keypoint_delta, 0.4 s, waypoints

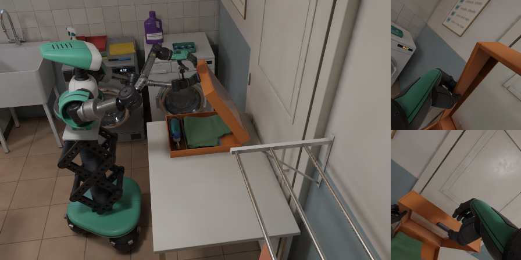R -39 926 1765, 50 86 7, 85 -51 14, 31, tips 15 24 124, 21 70 125, 4 70 125, -13 70 122, -28 72 109. L 73 1116 1950, 98 15 -13, -14 11 -98, 2, tips 15 -40 124, 20 -58 125, 4 -56 125, -13 -52 121, -28 -54 109. Base. Camera 1418, -1 62 79, 100 1 0

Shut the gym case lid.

R530523500491502498486511496t500500500i500500500m500499500r500500500l500500500 L500499500501501505500502496t504481492i500510496m501507497r500503499l500500500 B500500500
